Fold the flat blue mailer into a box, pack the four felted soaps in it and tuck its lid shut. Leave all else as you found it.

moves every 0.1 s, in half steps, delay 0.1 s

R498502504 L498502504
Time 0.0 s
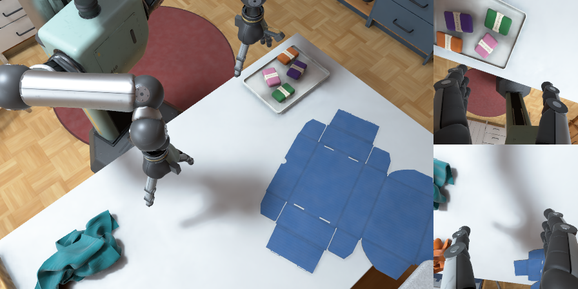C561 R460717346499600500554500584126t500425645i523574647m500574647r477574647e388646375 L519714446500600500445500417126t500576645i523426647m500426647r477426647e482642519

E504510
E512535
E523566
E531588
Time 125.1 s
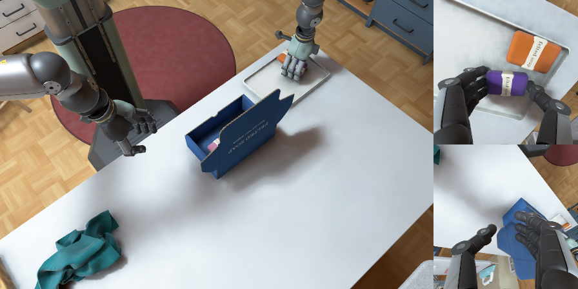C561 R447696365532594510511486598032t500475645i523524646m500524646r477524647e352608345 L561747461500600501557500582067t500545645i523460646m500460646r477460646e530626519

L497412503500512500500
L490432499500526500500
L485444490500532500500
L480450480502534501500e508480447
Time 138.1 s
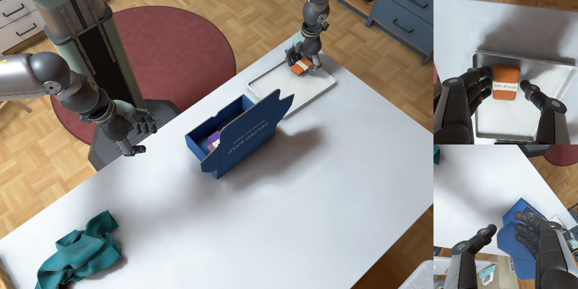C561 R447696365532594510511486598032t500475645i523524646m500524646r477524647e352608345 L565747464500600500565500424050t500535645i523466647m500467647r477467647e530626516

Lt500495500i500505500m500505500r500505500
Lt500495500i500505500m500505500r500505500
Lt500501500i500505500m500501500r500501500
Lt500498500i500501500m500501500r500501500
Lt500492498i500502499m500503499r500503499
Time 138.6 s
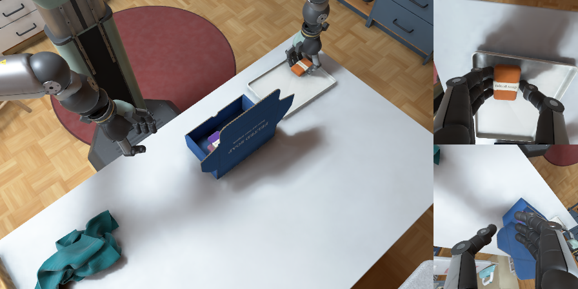C561 R447696365532594510511486598032t500475645i523524646m500524646r477524647e352608345 L565747464500600500565500424043t500532645i523471647m500471647r477471647e530626516

Lt500486497i500504499m500506499r500506499
Lt500485496i500506498m500507498r500507498
Li500507498m500508498r500508498
hold
Li500507499
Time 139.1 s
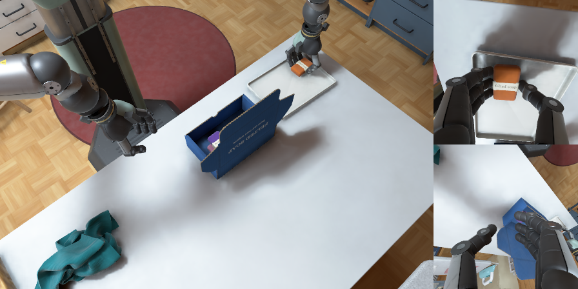C561 R447696365532594510511486598032t500475645i523524646m500524646r477524647e352608345 L565747464500600500565500424041t500530645i523471646m500471646r477471647e530626516

hold
hold
L493500515
L482500524e502502473
L481500529
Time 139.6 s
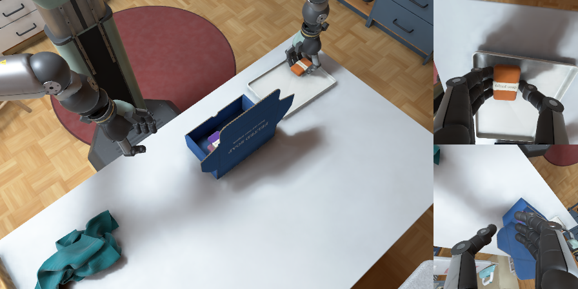C561 R447696365532594510511486598032t500475645i523524646m500524646r477524647e352608345 L564747465500600500565500424041t500530645i523471647m500471646r477471646e530625518

L484500526
L483500523
L483502523
L486502522
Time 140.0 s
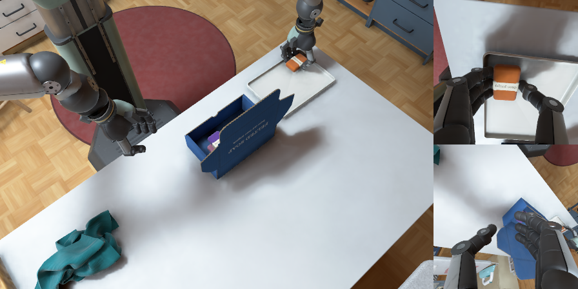C561 R447696365532594510511486598032t500475645i523524646m500524646r477524647e352608345 L561747469500600500565500424041t500530645i523472647m500471646r477471646e529624522

L486502522
hold
hold
L499502504
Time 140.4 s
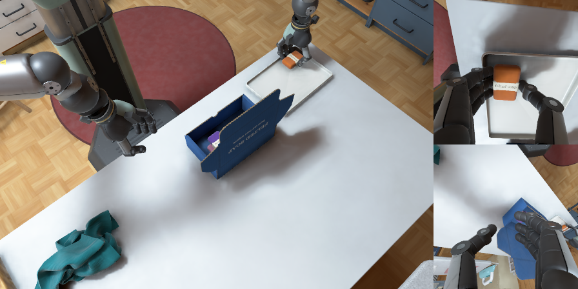C561 R447696365532594510511486598032t500475645i523524646m500524646r477524647e352608345 L558747473500600500565500424041t500530645i523471647m500471646r477472646e529624526

hold
L499494504
L499458507
L499418504
L492406494
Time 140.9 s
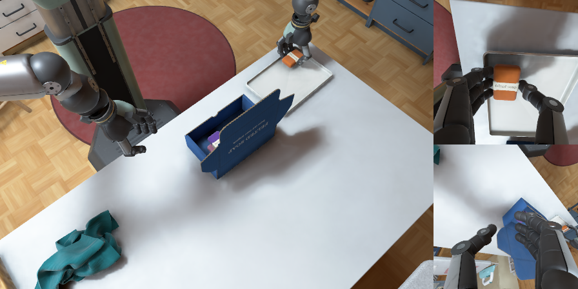C561 R447696365532594510511486598032t500475645i523524646m500524646r477524647e352608345 L558740472500600500565500424041t500530645i523471647m500471646r477471646e528620530

L482412477
L471424457
L464436441e519476425
L456452429e522476406
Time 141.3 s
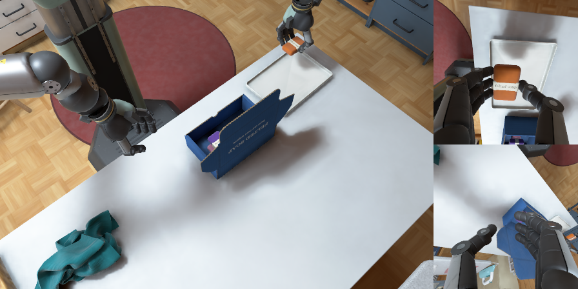C561 R447696365532594509511486598032t500475645i523524646m500524646r477524647e352608345 L554722465500600500565500424041t500530645i523471647m500471646r477471646e528614530

L452466423500502500500
L449486421
L450502416
L449512418
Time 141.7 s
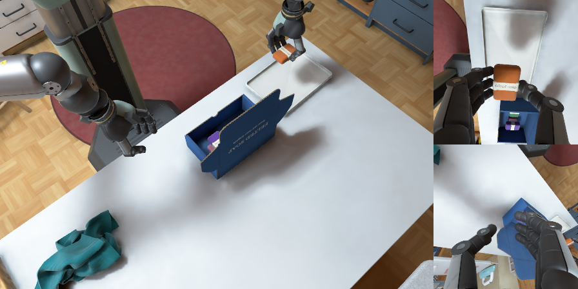C561 R447696365532594510511486598032t500475645i523524646m500524646r477524647e352608345 L543716447500600500564500423041t500530645i523471647m500471646r477471646e531612516

L447516417
L441516421
L434516426e489510373
L430514428500502500500
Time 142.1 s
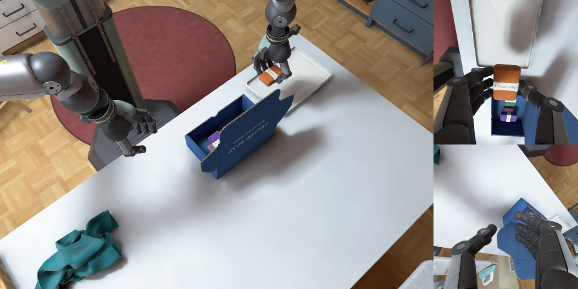C561 R447696365532594510511486598032t500475645i523524646m500524646r477524647e352608345 L533718430500600500564500423041t500530645i523471647m500471646r477471646e531614502

L429514429
L430518434
L436524436
L454544440
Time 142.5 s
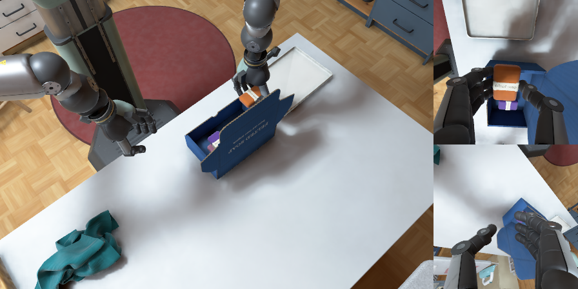C561 R447696365532594510511486598032t500475645i523524646m500524646r477524647e352608345 L517721413500600500564500423041t500530645i523471647m500471646r477471646e528616483

L469564447
L486578470
L499578492
L503558505
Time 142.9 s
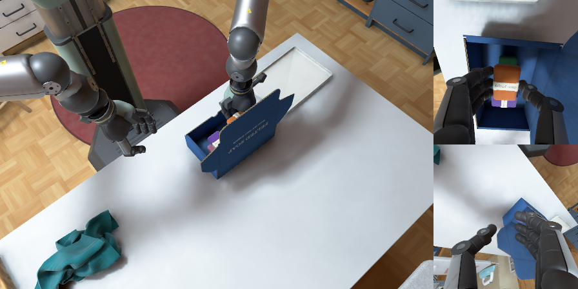C561 R447696365532594510511486598032t500475645i523524646m500524646r477524647e353608345 L510734401500600500564500423041t500530645i523471647m500471646r477471646e522624469

L502532507t500490498i500505499m500505499r500505499
L499514507t500497500i500502500m500502500r500502500
Lt500501500i500499500m500499500r500499500
hold
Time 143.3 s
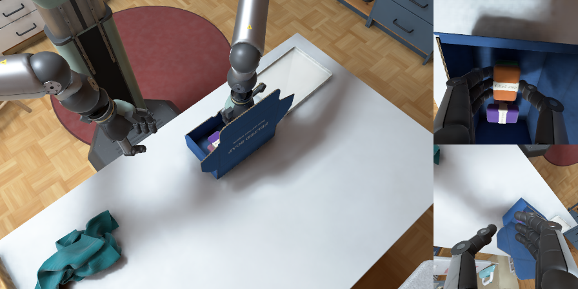C561 R447696365532594509511486598032t500475645i523524646m500524646r477524647e353608345 L510742401500600500564500423042t500531645i523471647m500471646r477471646e520629468

Li500499500m500499500r500499500
Lt500501500i500499500m500499500r500499500
Lt500502500i500498500m500498500r500498500
Li500498500
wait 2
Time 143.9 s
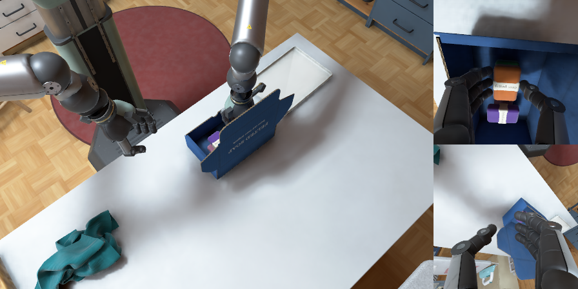C561 R447696365532594510511486598032t500475645i523524646m500524646r477524647e353608345 L510743401500600500564500423047t500534645i523468647m500469647r477468647e520629468

Li500499500m500499500r500499500
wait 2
L502458513
L505416522e504458493
L510406537500498500500e509446508
L514418551500496503500t500498500i500502500m500502500r500502500
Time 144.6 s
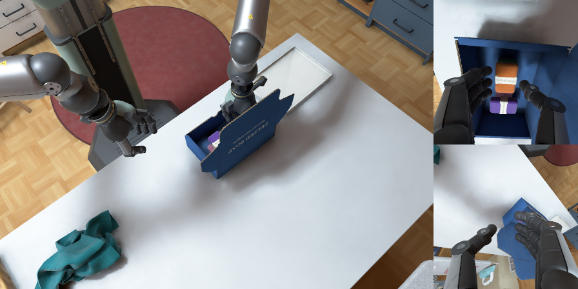C561 R447696365532594510511486598032t500475645i523524646m500524646r477524647e352608345 L511731403500600499564499423048t500534645i523468647m500468647r477468647e524620474

L511426546498490506500i500501500m500501500r500501500
L503436537495486509500t500494499i500503500m500503500r500503500
L498442527494484510500t500497500i500503500
L496448523495484509500t500495500i500505500m500505500r500505500
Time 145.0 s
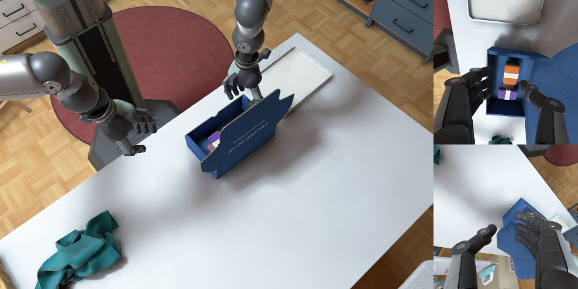C561 R447696365532594510511486598032t500475645i523524646m500524646r477524647e353608345 L513715411496600496570500428044t500531645i523469647m500469647r477469647e529613487

L496454520495482509500t500496500i500505500m500505500r500505500
L497464516495484509500t500496500i500505500m500505500r500505500
L498482512495490506500i500502500m500501500r500501500
Lt500493498i500504499m500503499r500503499
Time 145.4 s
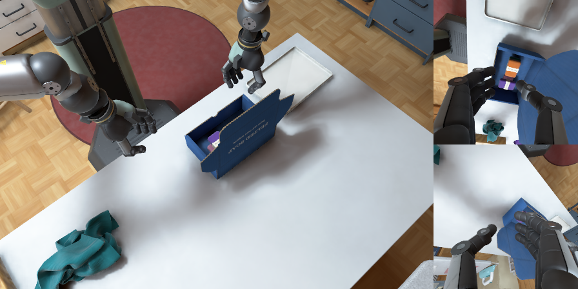C561 R447696365532594510511486598032t500475645i523524646m500524646r477524647e352608345 L512706414491599492577502437036t500528645i523474647m500474647r477474647e530612494

L499502504t500499500i500501500m500501500r500501500
Lt500496499i500503499m500503499r500503499
Lt500502501i500499500m500500501r500500501
hold
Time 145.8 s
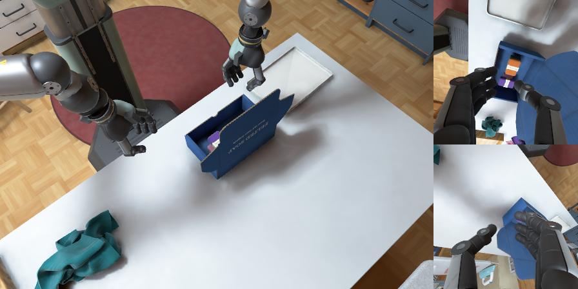C561 R447696365532594510511486598032t500475645i523524646m500524646r477524647e352608345 L512705414490599490578502438030t500524644i523477646m500476646r477476646e530612496

Lt500502501 B499499505
B497500519
B495500537
B494500551
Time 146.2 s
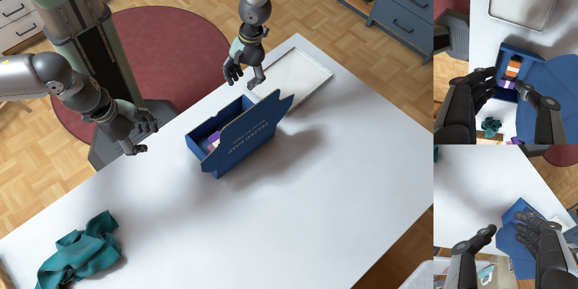C561 R448696366532594510509486599032t500475645i523524646m500524646r477524647e355608344 L512705417491599490580502440032t500525645i523476646m500476647r477476647e530612500

B494500557
B495500552
L510506502501500501500 B496500540
B498500523
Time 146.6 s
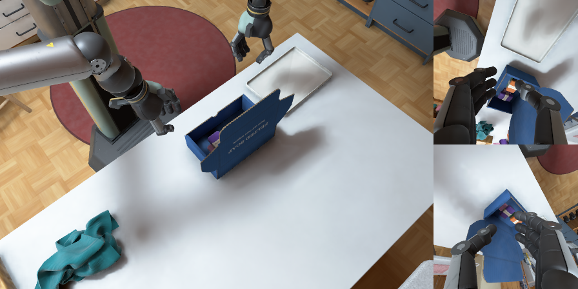C561 R465695381530594515493487599032t500475645i523524646m500524646r477524647e378607344 L520705441492599488588502453032t500526645i523476646m500476647r477476647e524612524

hold
hold
hold
hold
